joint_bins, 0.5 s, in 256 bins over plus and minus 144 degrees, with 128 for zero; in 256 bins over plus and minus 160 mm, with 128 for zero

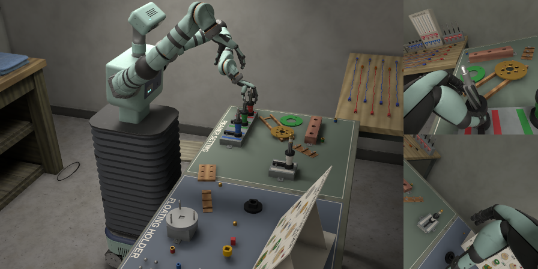R joints 120 63 -59 51 123 -122 56, 579 -331 1366, 0 0 -100, 100 0 0, 81, tips 13 -10 103, 18 89 104, 3 90 105. L joints 102 69 -102 121 59 -62 151, 539 151 994, 22 -45 -87, -90 -44 0, 20, tips 13 -16 104, 12 -61 105, 5 -38 53. Torso joints 247. Base. Camera 1034 -1822 1952, -31 82 -49, 94 34 -3

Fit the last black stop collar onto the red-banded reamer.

128 128 128 128 128 128 128 255 128 128 128 128 128 128 128 128 128 128 128 128 128 128 128 128 109 127 145 130 127 110 130 128 128 132 128 128 128 128
